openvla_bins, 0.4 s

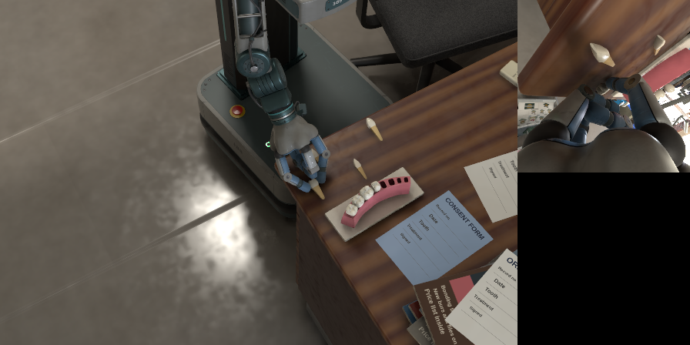R 120 17 1943, 40 84 36, 37 21 -90, 0, tips 0 22 128, 19 0 159, 0 -18 96, -18 0 159. Base. Camera 1737, -3 -48 -88

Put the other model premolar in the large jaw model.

128 126 125 128 128 128 0 128 128 128 118 128 124 128 128 128 138 128 124 128 128 128
